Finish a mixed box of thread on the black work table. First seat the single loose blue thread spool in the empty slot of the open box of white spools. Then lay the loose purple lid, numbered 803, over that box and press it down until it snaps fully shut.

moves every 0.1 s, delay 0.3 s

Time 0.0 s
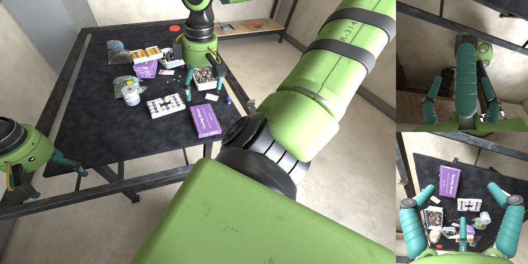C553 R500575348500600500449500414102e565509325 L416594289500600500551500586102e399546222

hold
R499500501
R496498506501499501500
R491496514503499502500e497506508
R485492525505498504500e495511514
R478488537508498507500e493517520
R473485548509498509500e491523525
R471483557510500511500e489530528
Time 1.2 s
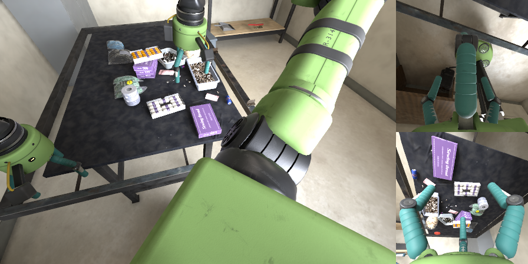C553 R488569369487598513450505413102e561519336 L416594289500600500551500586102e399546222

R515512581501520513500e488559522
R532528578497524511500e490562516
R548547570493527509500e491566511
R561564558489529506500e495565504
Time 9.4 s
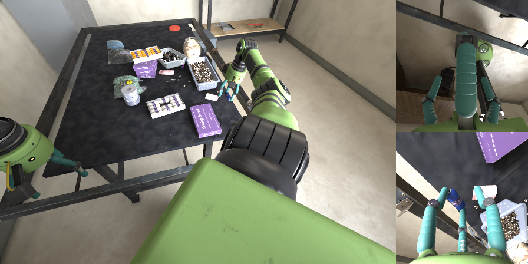C553 R534630410478597495407478472057e552578343 L416594289500600500551500586102e399546222

R460498494503475499500
R460499494503475498500
R460499494503475498500
R460499494503475499500
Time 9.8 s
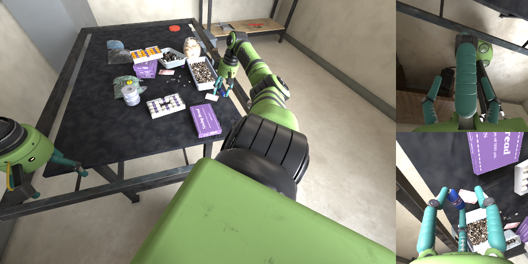C553 R523624408483598493420482443057e549577345 L416594289500600500551500586102e399546222

R460499494503475499500
R460499493503475499500
R460499493503475499500
R460499494504475498500
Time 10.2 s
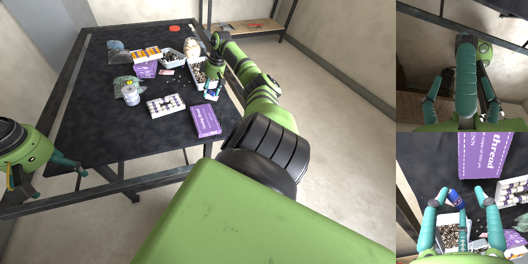C553 R510624406487599492439486422057e543577347 L416594289500600500551500586102e400546222

R460499494504475498500
R460499494504475498500
R460499494503475499500
R460499494503475499500
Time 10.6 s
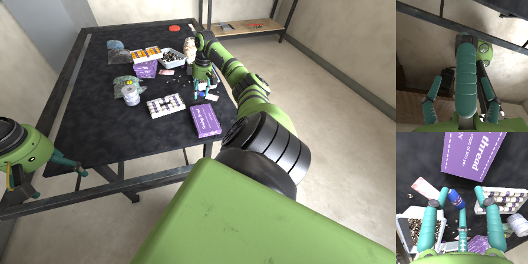C553 R498624404491599492460489409057e538578348 L416594289500600500551500586102e399546222

R460499494503475499500
R460499494503475498500
R460499494504475498500
R460499494504475498500
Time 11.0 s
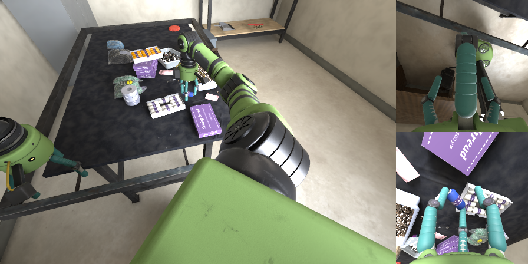C553 R485624402495600494487493401057e528579350 L416594289500600500551500586102e399546222

R460500494504475499500
R462504494503476499500
R465509495503478499500
R476515497502485499500
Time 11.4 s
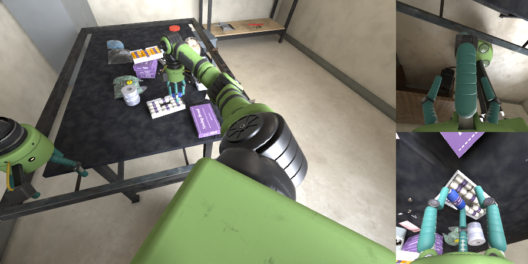C553 R472623400498600496515497401057e518578350 L416594289500600500551500586102e400546222

R487517498
R496514500
hold
hold
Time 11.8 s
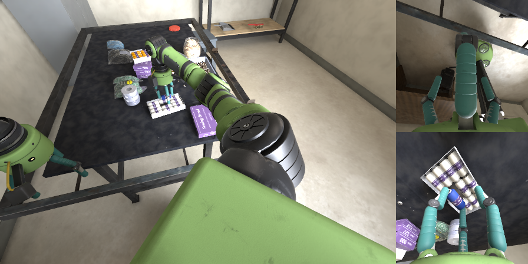C553 R460626399500600500540499408057e508578349 L416594289500600500551500586102e400546222

hold
hold
hold
hold
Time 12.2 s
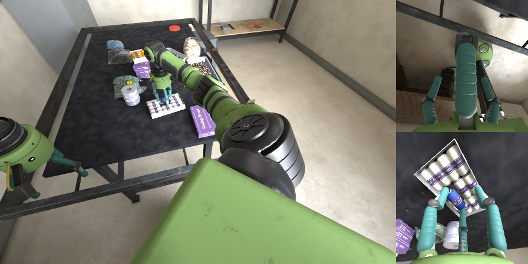C553 R460629398500600500541500409057e508579348 L416594289500600500551500586102e400546222

R499506502500499500500
R497512505500498500500
R497516505
R498514504
R499509501
R500505500501500500510
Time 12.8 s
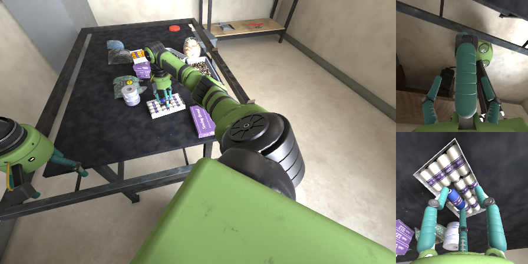C553 R459631399500600500542500409057e506579348 L416594289500600500551500586102e399546222

hold
hold
hold
hold
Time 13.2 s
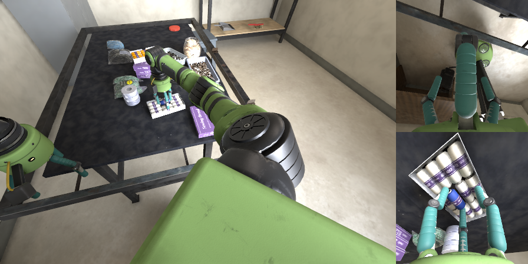C553 R459634400500600500543500410060e505580348 L416594289500600500551500586102e399546222

hold
R500499500 L500499500
R500495500e499493500 L500495500e500495500
R500488500e499486500 L500488500e500488500
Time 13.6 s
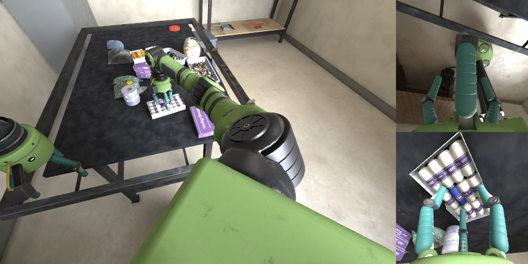C553 R459634400500600500543500410067e505580348 L416594289500600500551500586102e399546222

R500479500e499477500 L500479500e500479500
R500472500e499471501 L501472500e500471500
R500465500e500468501 L500465500e500467500
R500462500e500466502 L500462500e501465501
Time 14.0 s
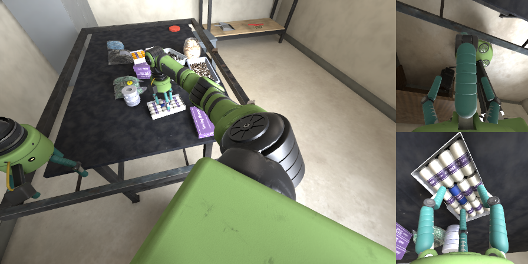C553 R459635400500600500543500410067e505579347 L416594289500600500551500586102e400546222

R500463500e500467501 L500463500e501466500
R500467500e500468501 L500467500e500468500
R500469500e499469500 L500470500e500469500
R500469500e499469500 L500470500e500469500
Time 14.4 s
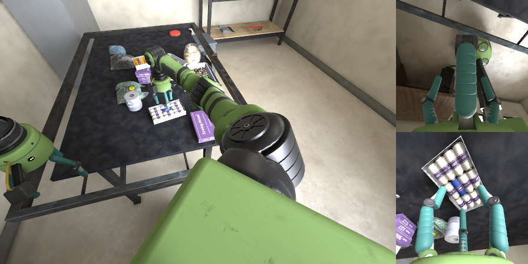C553 R459633400500600500543500410067e506578348 L416593289500600500551500586102e400545222

R500469500e499469500 L500470500e500469500
R500469500e499469500 L500469500e500469500
R500472500e499470500 L500471500e500471500
R500477500e499472499 L500477500e500474500
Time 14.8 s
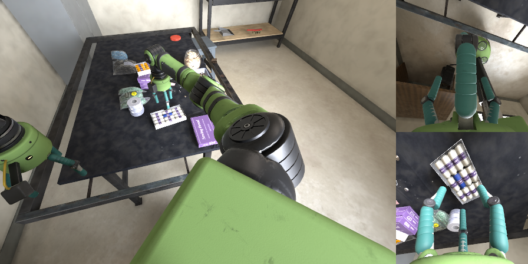C553 R459633400500600500543500410067e506578348 L416593289500600500551500586102e400544222

R500486500e500480500 L500485500e500482500
Re500490500
R500498500
hold
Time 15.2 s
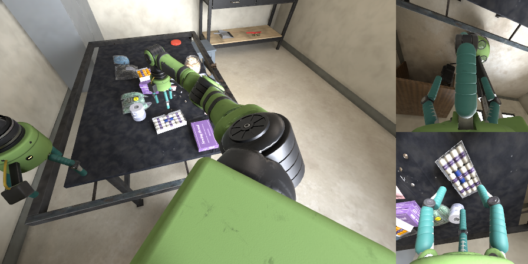C553 R459634400500600500543500410067e505579348 L416593289500600500551500586102e399545222

hold
hold
R521511503503493499507
R542522506507486498513
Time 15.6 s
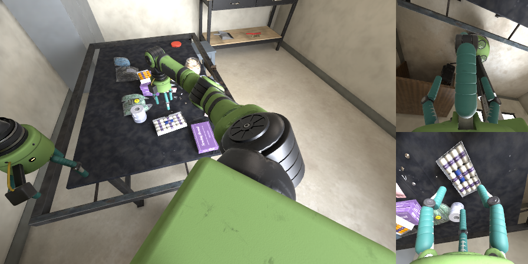C553 R459635400500600500543500410067e506580348 L416594289500600500551500586102e400546222

R561532508510480496500
R566534509511477496507
R566534509512477496500
R565534508512477496506
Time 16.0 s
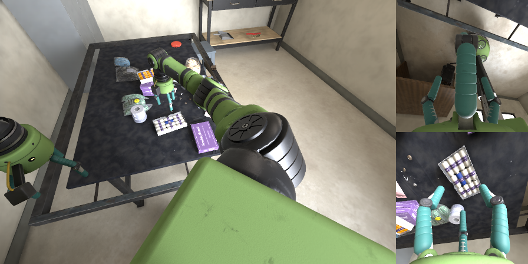C553 R467639401502600505550503414080e517583348 L416594289500600500551500586102e400546222

R564534508512477497500
R563534508511477497500
R554538507509481497503
R541539505507486497500
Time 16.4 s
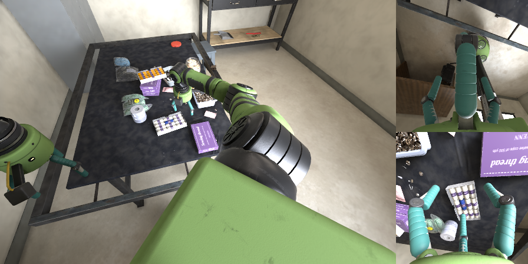C553 R488650404503598519571511430094e539583346 L416594289500600500551500586102e399546222

R524531503504492498500
R511518501502496499500
hold
hold
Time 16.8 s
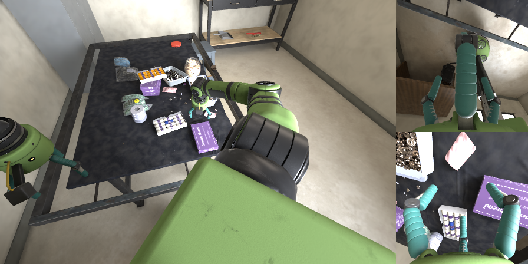C553 R504662406501596529584515448097e549581343 L416594289500600500551500586102e399546222

hold
hold
R500514501
R499525500
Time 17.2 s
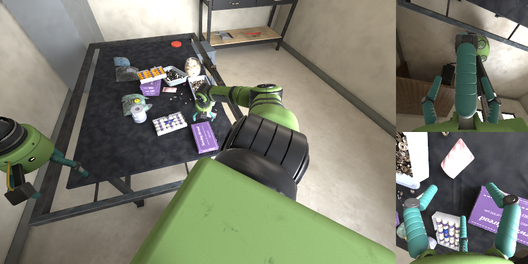C553 R506665406501595530585515450097e550582343 L416594289500600500551500586102e400546222

R497527495
R494518490500498500500
R488508484501494500500
R484503478500489500500
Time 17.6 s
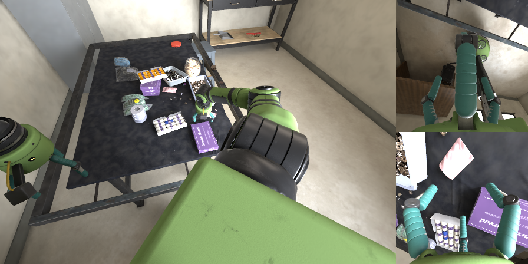C553 R506670406501595530585515450097e547586342 L416594289500600500551500586102e400546222

R480501473500485500500
R478500471500482500500
R478500468500481500500
R480500467500481500500
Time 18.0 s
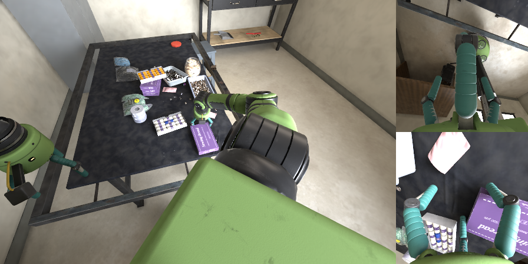C553 R502673401499595531589515456097e548586341 L416594289500600500551500586102e399546222

R482500466499481500500
R484500467500482500500
R487501471500484500500
R491501476500487500500
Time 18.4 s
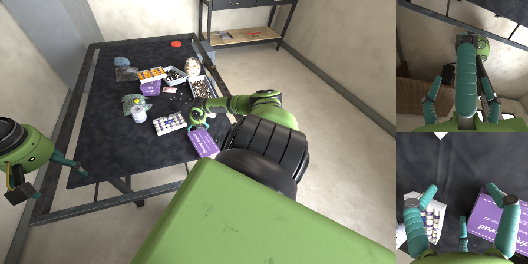C553 R495673391493595530596515476097e551584340 L416594289500600500551500586102e400546222

R495500485
hold
hold
hold
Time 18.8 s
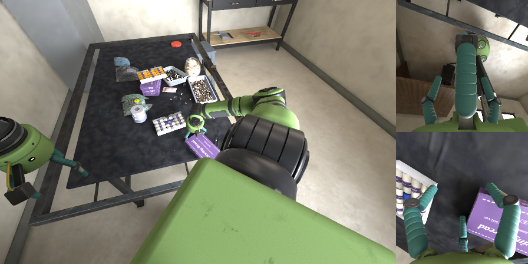C553 R491673382488595528599515493097e553583340 L416594289500600500551500586102e400546222

hold
R499487503
R501474504501500501496
R506468494505504501500
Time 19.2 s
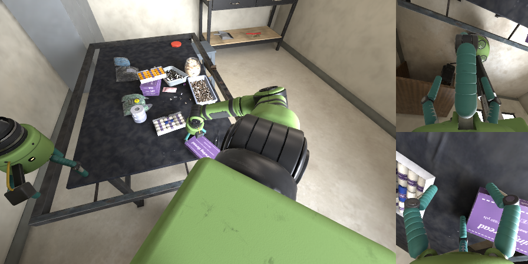C553 R491673380487595528599515495097e553583340 L416594289500600500551500586102e400546222

R512474478510507502491
R516484461514511502500
R518492452516513504496
R519496449518514504500e518513484
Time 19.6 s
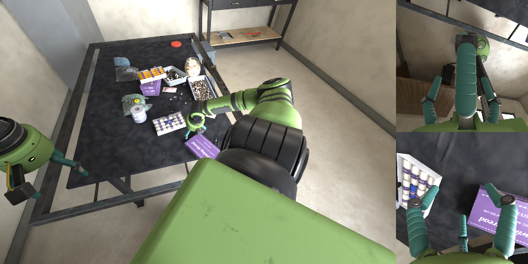C553 R493665379487594532598516492088e556574342 L416594289500600500551500586102e400546222

R520498449518514505495
R521498449519515505500
R521497449519515505496
R521497449519515504500
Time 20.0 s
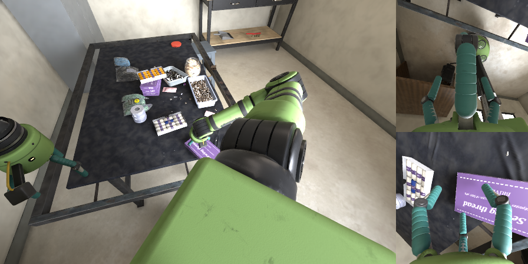C553 R498663365490587548596521483081e560572341 L416594289500600500551500586102e400546222

R521497449519515504496
R521499449520515504500
R520502451520514504500
R515513463518511503500
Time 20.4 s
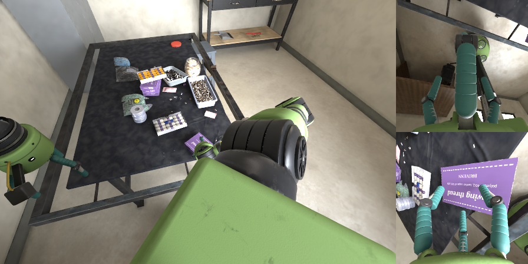C553 R505662347496573568591531472070e568589326 L416594289500600500551500586102e399546222

R510523477515507501500
R504522490510503500500
hold
R500505499502500500500
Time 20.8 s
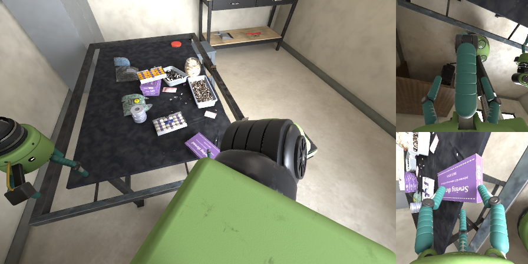C553 R511665334503557582585541468070e568602310 L416594289500600500551500586102e399546222

R500502499
hold
hold
R500507505500500500497
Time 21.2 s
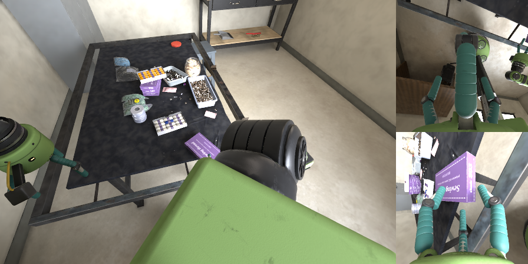C553 R511668333504553585585542469070e567605306 L416594289500600500551500586102e400546222

R501514511500500500496
R501518516501500500500
R501518518502500500497
R501514519504500500500
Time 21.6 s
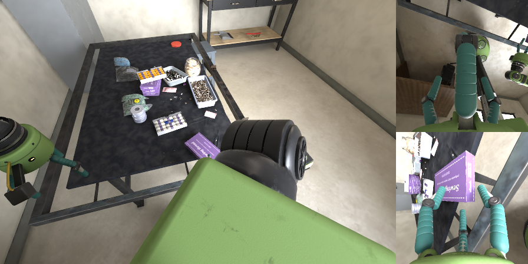C553 R511669334504553585585542469066e567605306 L416594289500600500551500586102e400546222

R501510519506500500495
R501504514508500500500
R500499507509500500496
R500495500511500499500
